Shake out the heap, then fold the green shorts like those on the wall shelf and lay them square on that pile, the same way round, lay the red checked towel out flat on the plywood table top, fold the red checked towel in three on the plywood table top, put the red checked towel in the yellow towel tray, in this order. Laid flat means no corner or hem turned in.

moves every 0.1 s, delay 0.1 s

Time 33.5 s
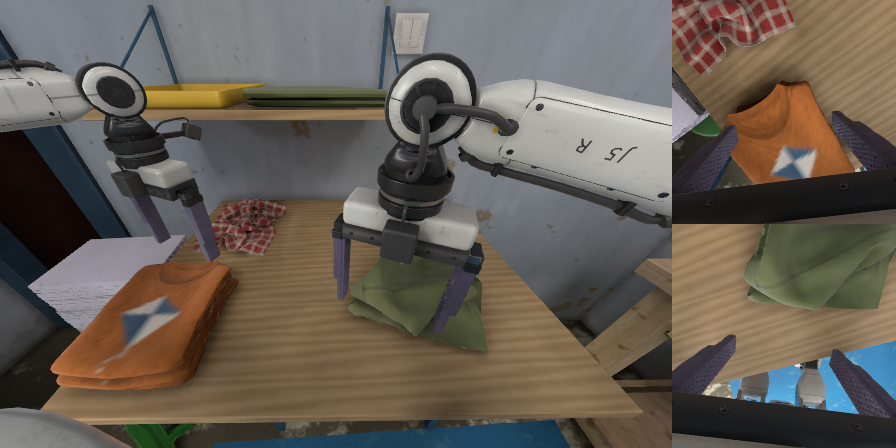C534 R518574298500600500593500462128e584522265 L425574331500600500593500462128e378513273 E523534

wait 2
R500501500
Re501497501 L500501500e499497501
Re502495501 Le498495501
Re502494501 Le498494501
Re502494501 Le498494501
Re502492501 Le497493502
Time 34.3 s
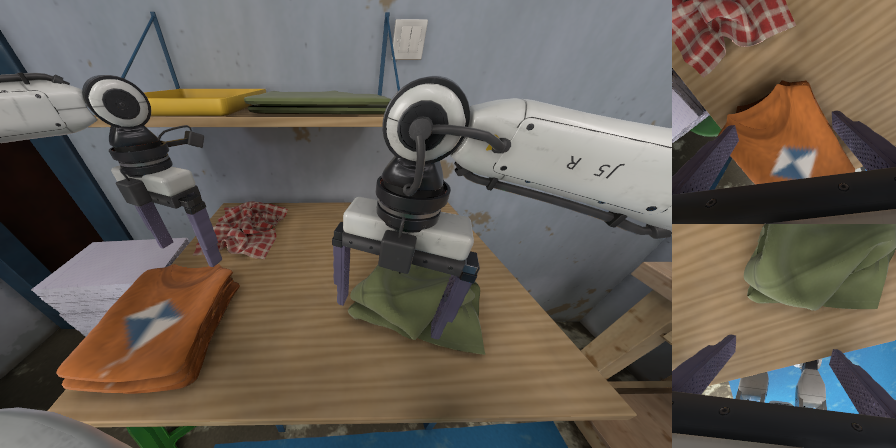C534 R518578298500600500593500462128e585524265 L425578331500600500593500462128e377515274 E523534

Re503491501 Le497492502
R500501500e502491501 Le497491502
Re502491501 Le497490502
Re502491501 Le498489502
Re502491501 Le498490502
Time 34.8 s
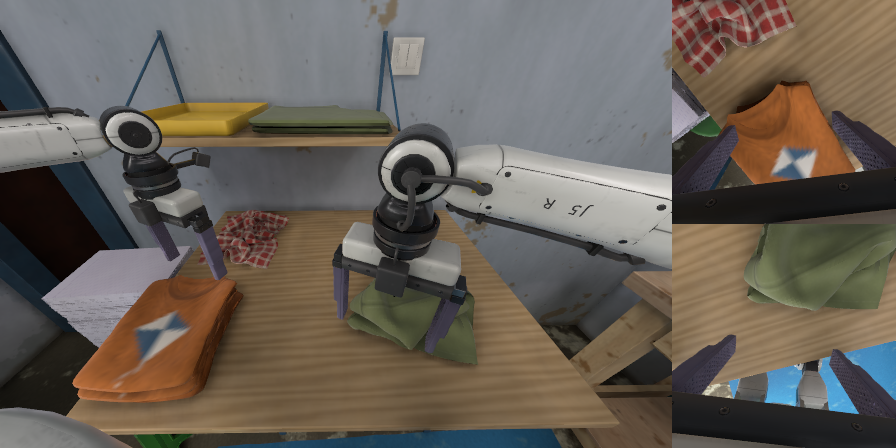C534 R518588298500600500593500462128e586529266 L425588331500600500593500462128e376520275 E523534

Re502491501 Le498490502
Re501490501 Le498489502
Re501490501 Le499488502
Re501490501 L500500500e499489502
R500499500e501490501 Le499488502
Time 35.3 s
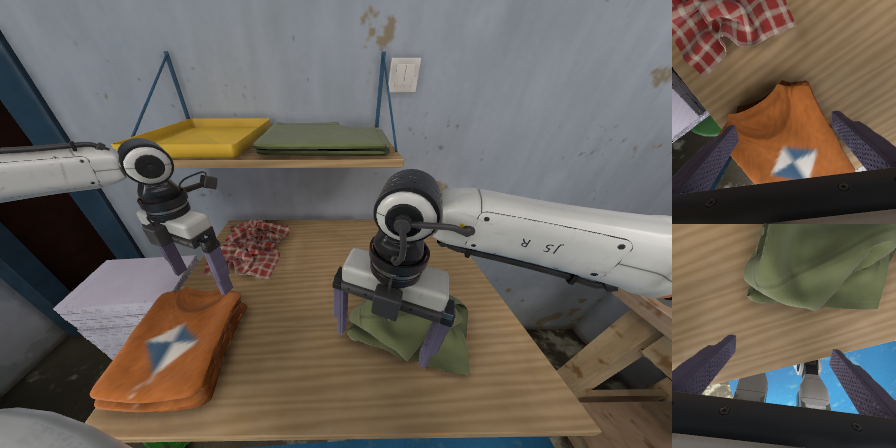C534 R518599298500600500593500462128e586534267 L425599331500600500593500462128e375524276 E523534

Re501492500 Le499489502
Re501493500 Le500492502
Re500495500 L500499500e500494501
Le500494500
hold
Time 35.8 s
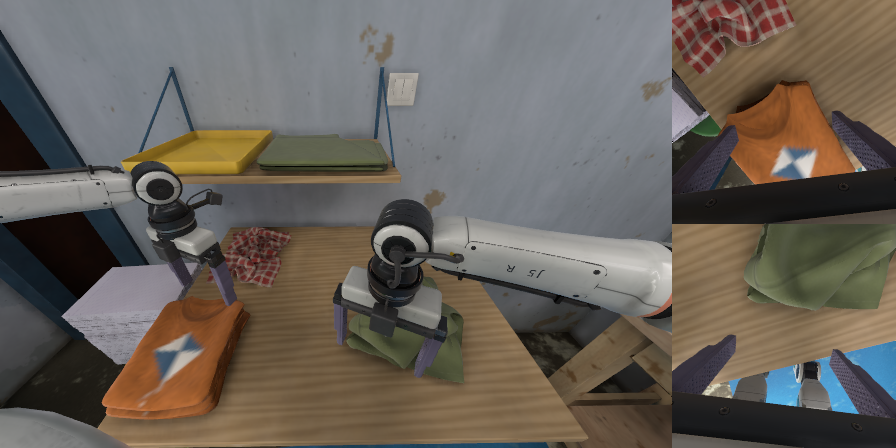C534 R518607298500600500593500462128e587538267 L425607331500600500593500462128e375527277 E523534

hold
hold
hold
R506498500 L503499499
R512498500501499500500 L506498496
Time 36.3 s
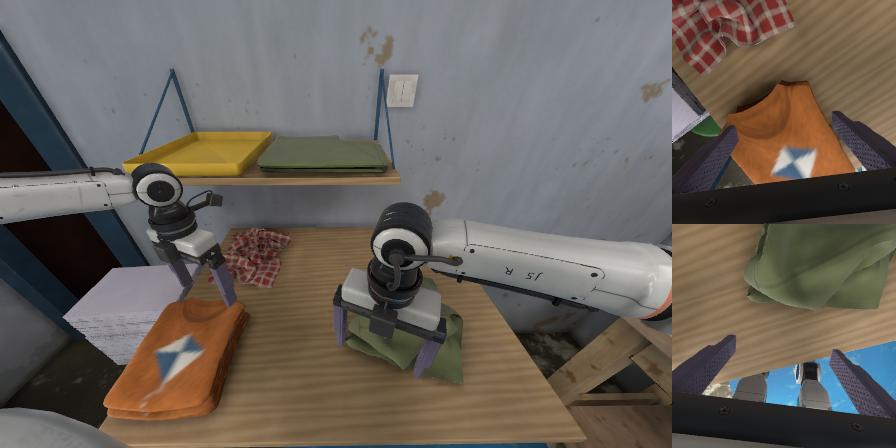C534 R518608298500600500593500462128e587539267 L425607331500600500593500462128e375527277 E523534

R518497499502497500500 L510498494501501499500
R523497499502496500500 L512497493502502499500
R528497499502495501500 L514496491502502499500
R531497498503494501500 L516496490502502499500
R534496498503494500500 L518496489502502499500
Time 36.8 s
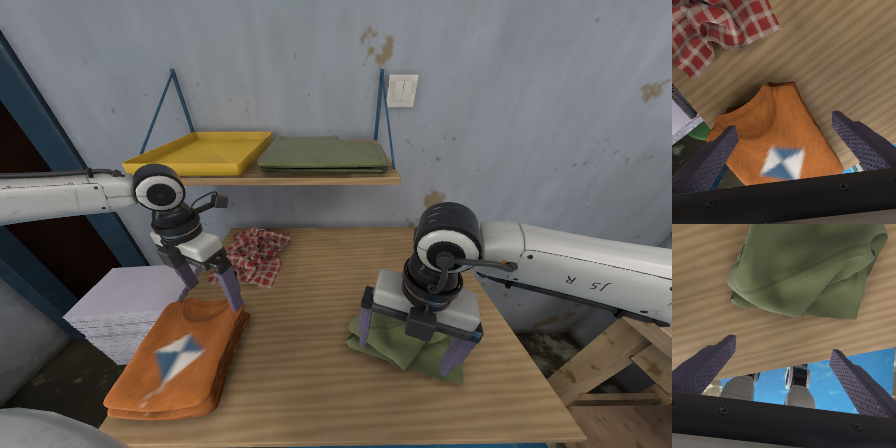C535 R531606297499600504595502469128e597538261 L431606327501600503592500460128e375527277 E523534

R535495499503495500500 L518496488502502499500
R535496499502495500500 L518497488502502498500
R535496498502494500500 L519496489502502498500
R534496498503494500500 L518496489502502499500
R534496498503495500500 L518496488502502499500
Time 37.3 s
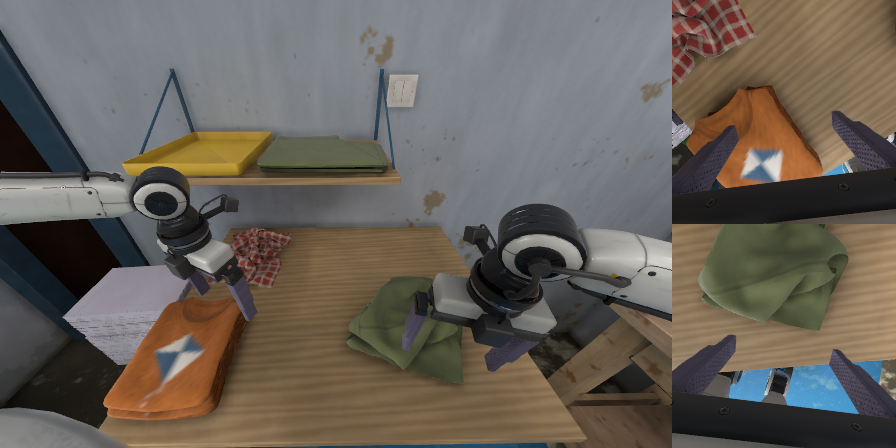C535 R550604297497600509598505480128e612538249 L441604321503600507590500457128e376524277 E523534

R535496498503495500500 L518496488502502498500
R535496499503494500500 L518496489502502498500
R535496498503494500500 L518496489502502499500
R535496498503495500500e514498472 L519496489502502498500
R534496499503495500500 L518496488502502498500
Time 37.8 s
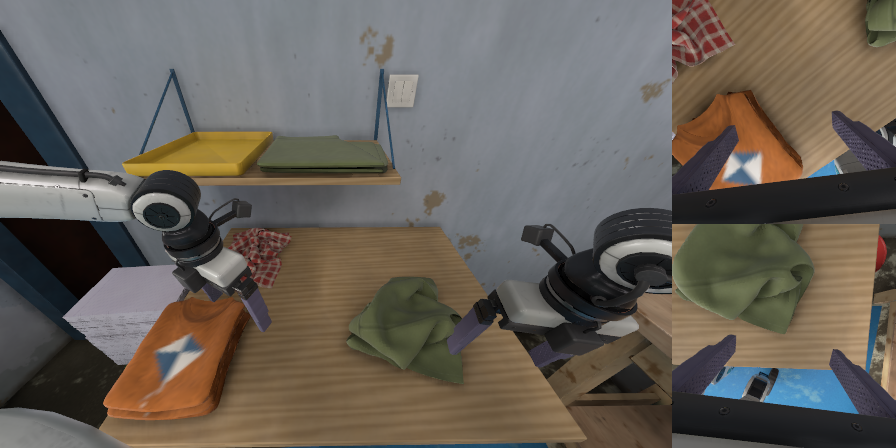C535 R569602296495599515599507491128e623539233 L451602315506599511589500454128e379517280 E523534

R532496499503495500500 L516496489502501499500
R529497499502495500500 L515497491502501499500
R525497499502495500500 L514497492501502498500
R519497499502497500500 L510498493
R514498499 L507499495501501499500
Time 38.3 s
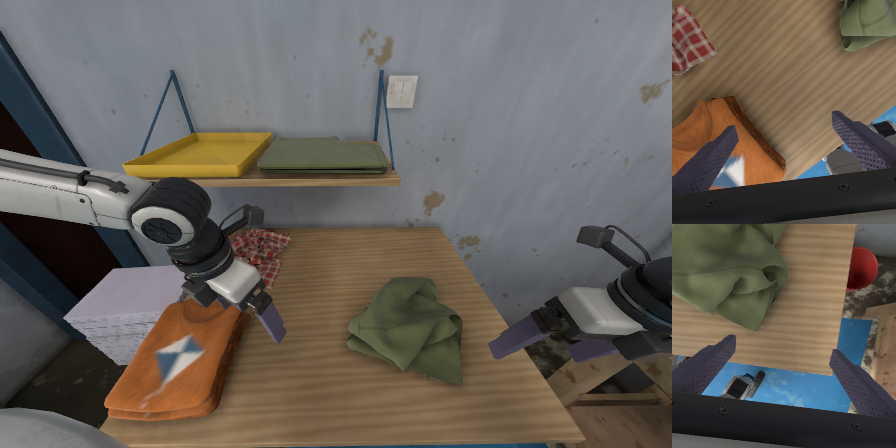C534 R584600296493598519600507501128e628540220 L460601310508599514587500451128e385510283 E523534

L504499498
R502500500 L502499500500500500500
L500500500
hold
R500500500500499500500 L500500500
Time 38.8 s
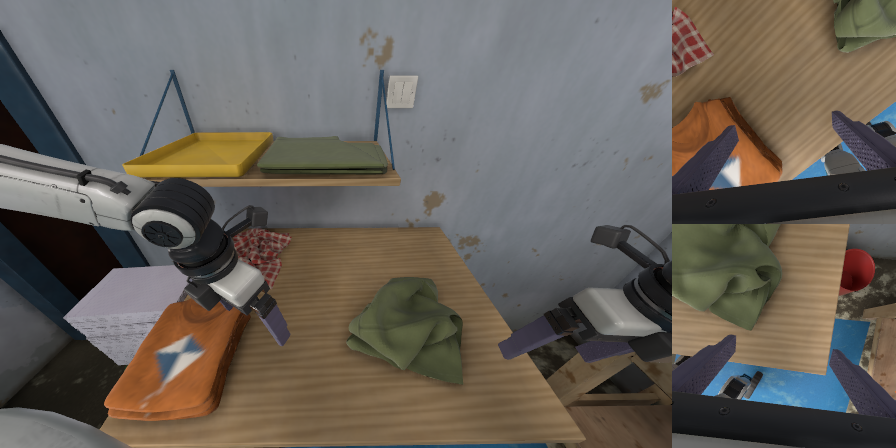C535 R587600295493598520600507501128e629540217 L461600309508598515587500451128e386508283 E523534

L503501503500502500500
R500500500500500500500 L506503505500504499497
L509505508501506498500
L512506510501509498494
L515507512501512498500
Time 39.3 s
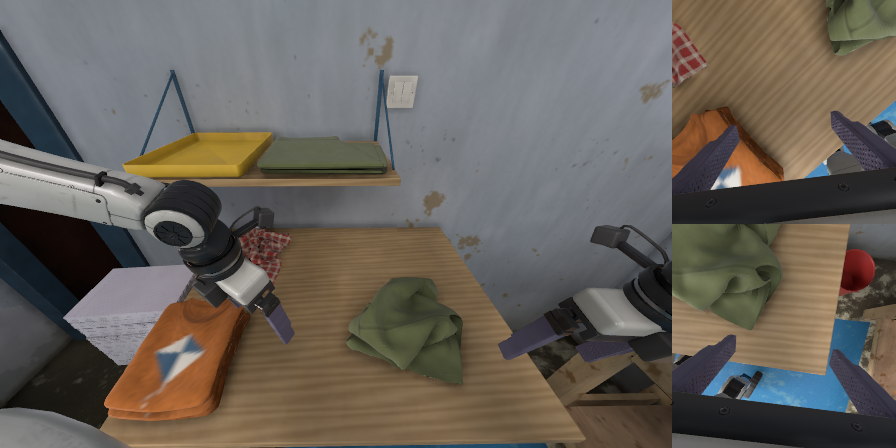C534 R587600295493598520600507502128e629540217 L464602312511598515583499445122e388508285 E523534

L518507513501513497497
L519508514502514496500
L519508514502514496497
L519508515501514497500
L519508515501514497496
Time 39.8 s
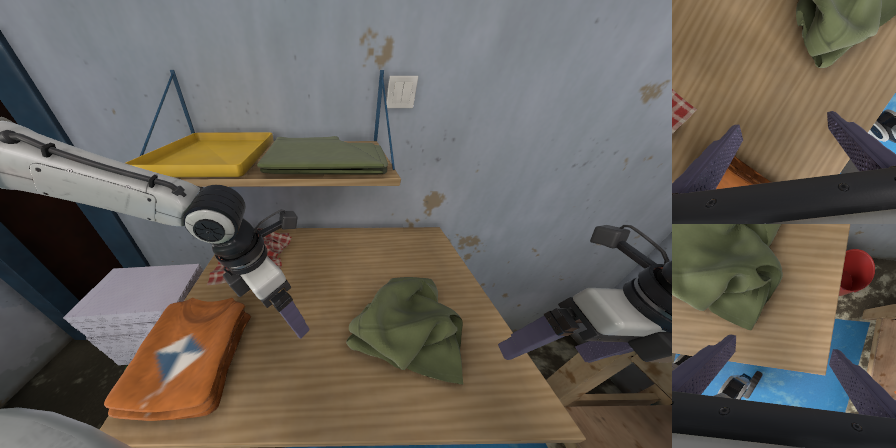C534 R587600295493598520600507502128e629540217 L473606318519597514568497427116e394508292 E523534

L519509514502513496500
L519509514502513496497
L519508514502514497500
L519508514501514497497
L519508514501514497500
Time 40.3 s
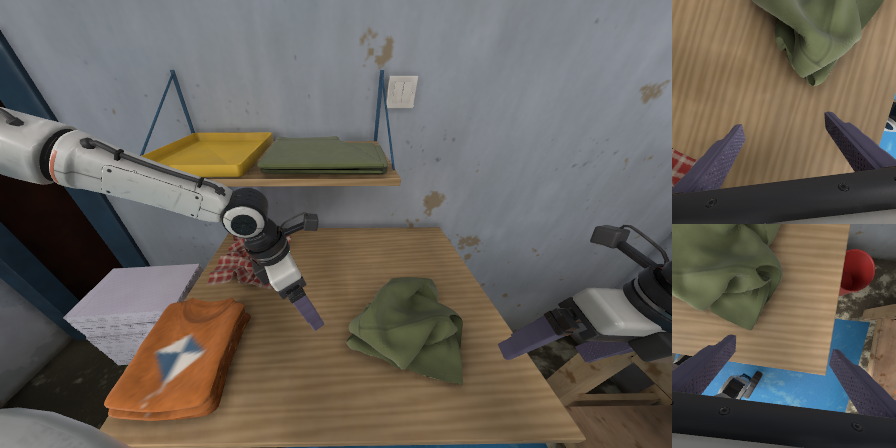C534 R587600295493598520600507502128e629540217 L484611327528596509544496410106e401511300 E523534

L518508514502514496497
L518508514502514496500
L517508513501513497500
L516507512501512497500
L514506510501510497497
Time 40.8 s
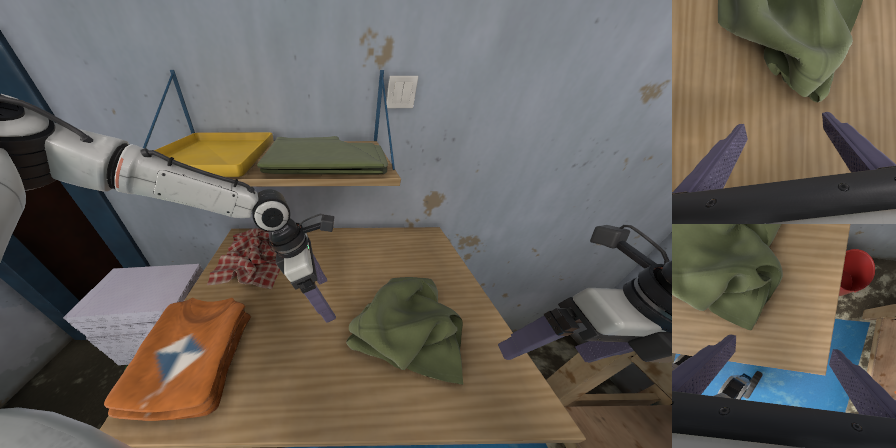C534 R587600295493598520600507502128e629540217 L494616335535594502519495402103e408517307 E523534

L510505508501507498500
L507503505501505499500
L504501503
hold
hold
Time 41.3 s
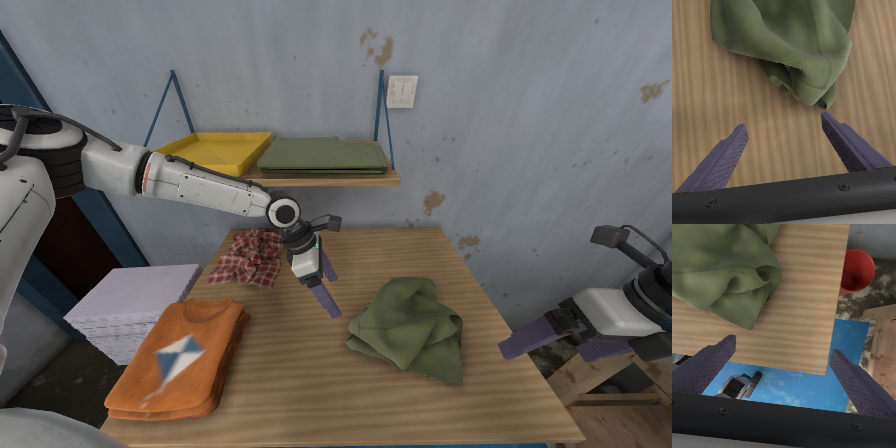C534 R587600295493598520600507502128e629540217 L498617338537593500509496400100e412521310 E523534

hold
L503502501500500499497
L507504502501500499486
L511506502501501498500
L514507503501502498472
L517508504501502497500e516501506
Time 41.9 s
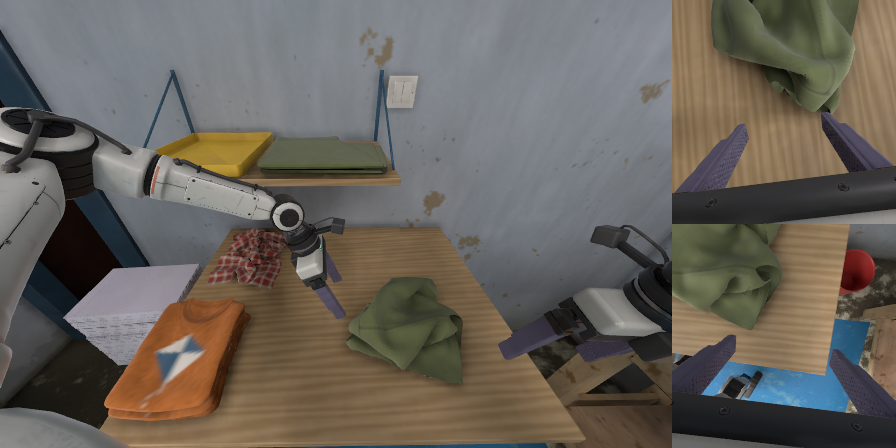C534 R587600295493598520600507502128e629540217 L501620339539592500508497400096e414522311 E523534

L519510504501503496473e520498506
L520511504502503496500e523494505
L520511504502503496492e526494505
L517511504501502496500e524495504
L509507503
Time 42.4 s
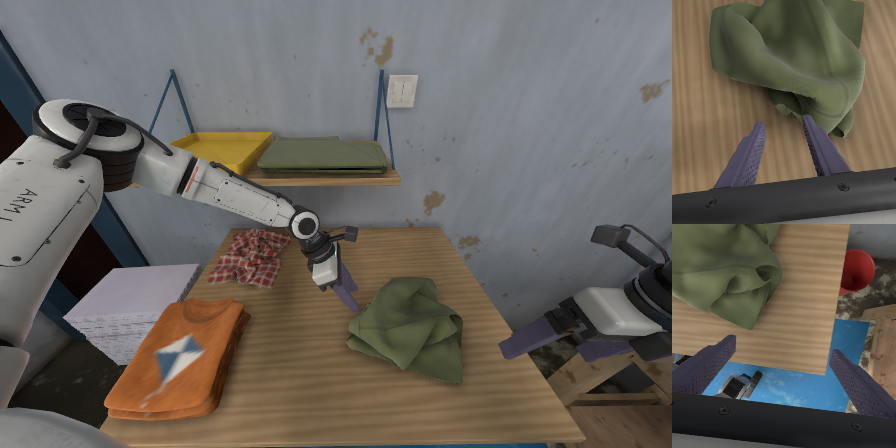C534 R587600295493598520600507502128e629540217 L511624341545589500502499400050e425521315 E523534

L502502501
hold
hold
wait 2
R499500501 L499500500 B500500499
L498500500 B500500497
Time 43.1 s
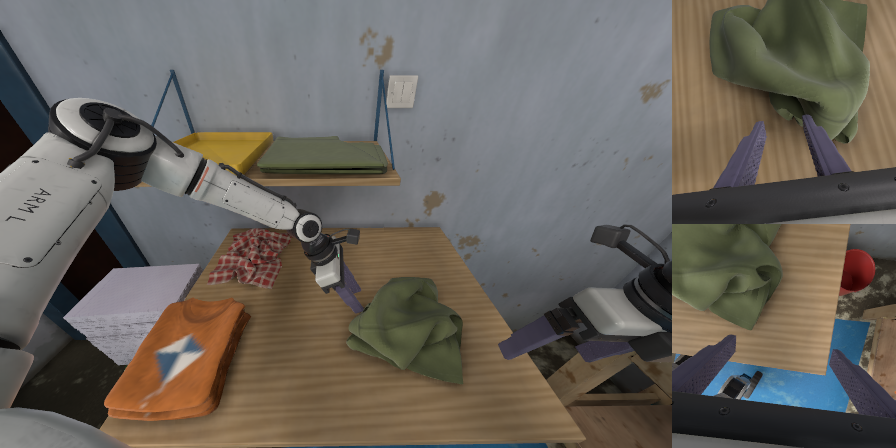C534 R587600295493598520600507502128e629540217 L513626341546589500502499400050e429520315 E523534

R499500502 L498500500501499500500 B500500496
R498500502500499500500 L497500501 B500500494
R497500503 L496500501500499500500 B500500492
R496500504500499500500 L494501501 B500500490
R495500505500498500500 L493500501500499500500 B500500488
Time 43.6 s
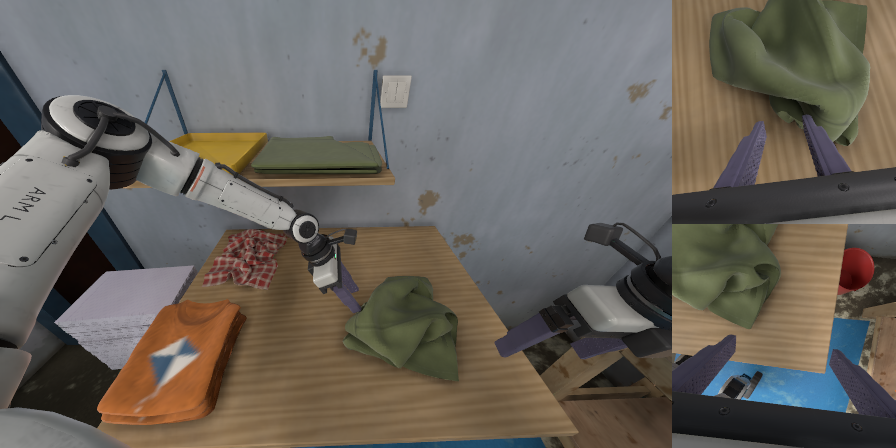C534 R586600297492598519600507503128e629540219 L511626342547589502503500400050e427520315 E523534

R495500506500498500500 L491500501500498500500 B500500487
R493500507500498500500 L490500501500497500500 B500500485
R491500509500497500500 L488500502500497500500 B500500484
R491500510500497500500 L486500502500497500500 B500500482
R490500510500497500500 L485500501500497500500 B500500481
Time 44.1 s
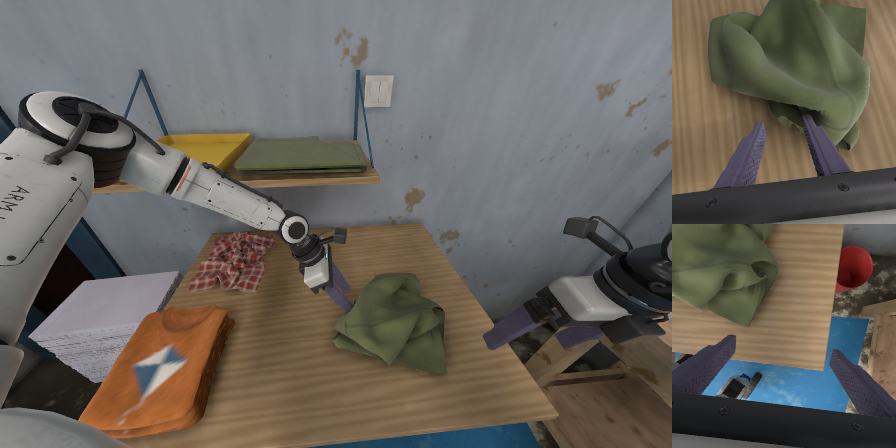C534 R582600301492598519599507507128e627540224 L506626342547588504508500400050e423519313 E523534

R489500510501497500500 L484500501500497500500 B500500480
R488500511501496500500 L482500501500497501500 B500500480
R486500512500496500500 L481500501500496501500 B500500479
R486500512500496500500e492495516 L481500501500496500500 B500500477
R485500512500496500500 L480500501500496500500e488495493 B500500476
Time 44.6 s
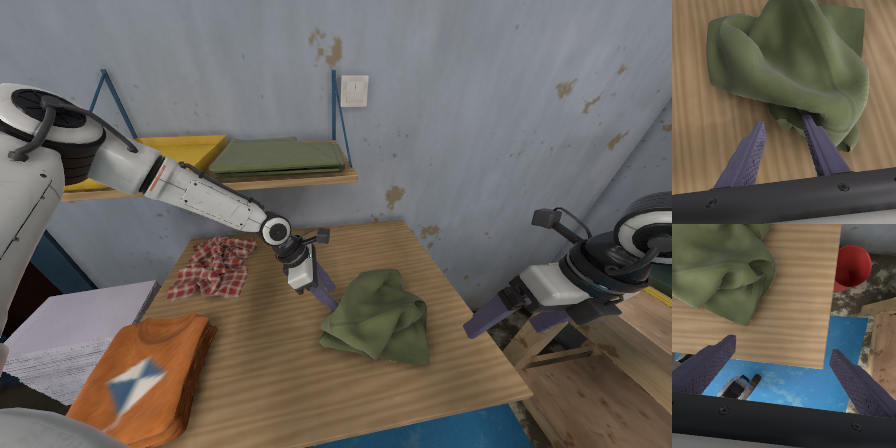C534 R575600307490598518599507514128e623540232 L496626343546589507514500401050e416517310 E523534

R485500512500496500500 L479500500500495500500e489494493 B500500477
R484500513500495500500 L478500500500495500500e486495492 B500500477
R483500513500495500500 L478500499500495500500 B500500476
R482500512501495500500 L478500499500495500500 B500500476
R483500512501495500500 L478500498499496500500 B500500476
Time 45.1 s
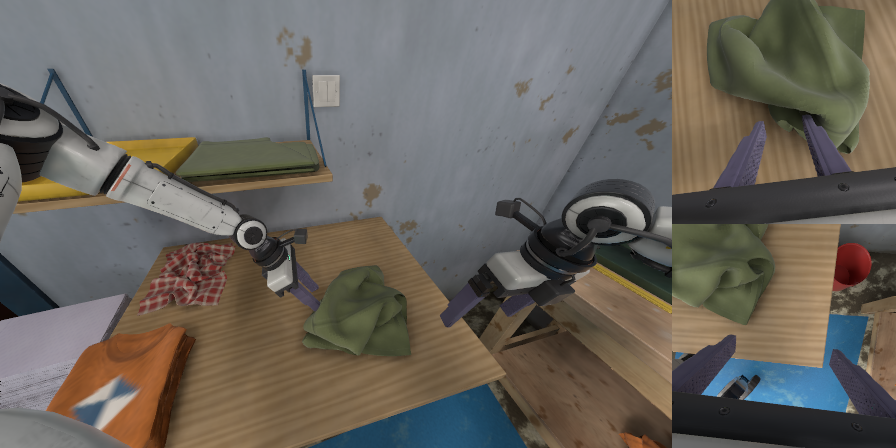C535 R566600313489598517597507523128e618539241 L484626343545588511523500403050e409514306 E523534

R483499512500495500500 L478500498500496500500 B500500476
R482499512500495500500 L477501498500495501500 B500500477
R482500511500496500500 L478500498500495501500 B500500477
R482500510500496500500 L479500497500495500500 B500500478
R482500510501495500500 L479500497500496500500e488496489 B500500479
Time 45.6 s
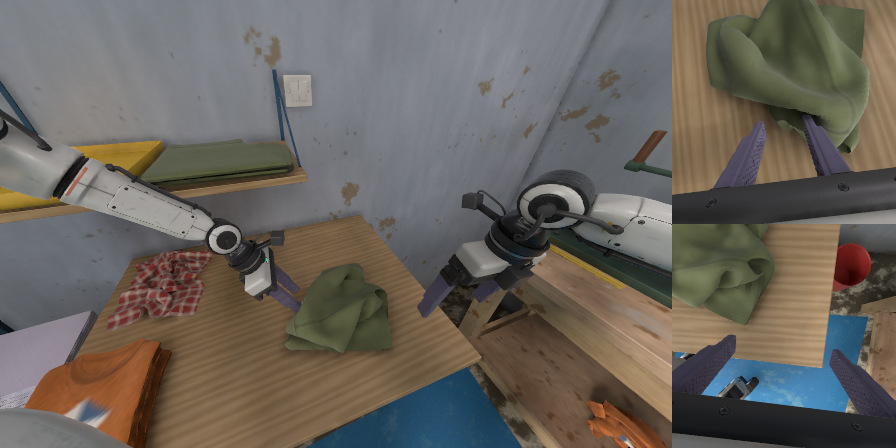C534 R557600320488598516595507531128e611539250 L472626341544589515532500405050e400513300 E523534

R482500510501495500500 L479500496500496500500 B500500480
R483500509500496500500 L480500496500496500500 B500500481
R484500508500496500500 L482500496499496500500 B500500482
R485500507500496500500 L482501496499496501500 B500500483
R486500507500497501500 L483501497500496501500 B500500485
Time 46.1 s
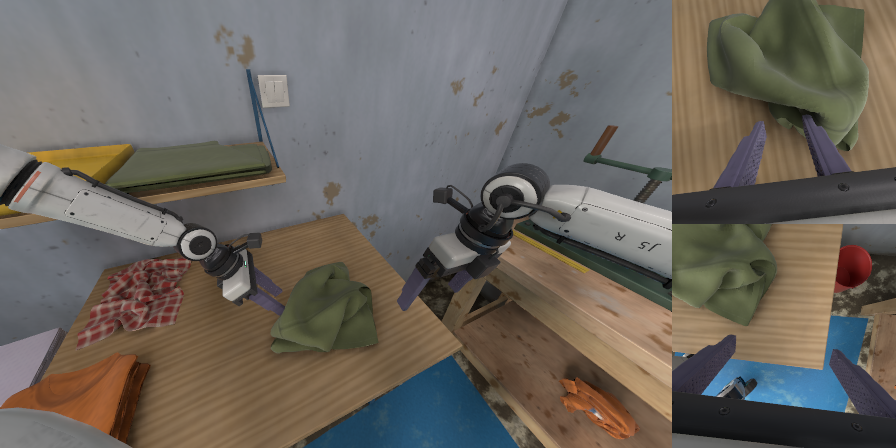C534 R547600324486598515592507539128e604539256 L461626339543588518539500408050e393511293 E523534

R486500506500497501500 L485500497500497500500 B500500487
R487500505501497500500 L486500496500497500500 B500500488
R488500505501497499500 L487500496500497500500 B500500489
R491500504500498500500 L489500497500498500500 B500500491
R492500504500498500500 L491500497500498500500 B500500493
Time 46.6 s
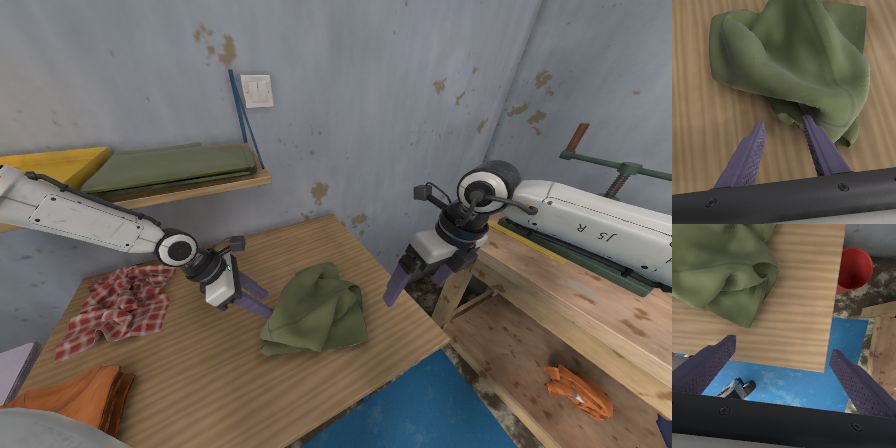C534 R540600327485598515589507545128e599539260 L454626337542588521545500411050e389510289 E523534

R492500503500498500500 L492500497500498500500 B500500495
R493500502 L493500498
R495500502500499500500 L495500499500499501500 B500500499
R496500502 L496500499
L498500499500499500500
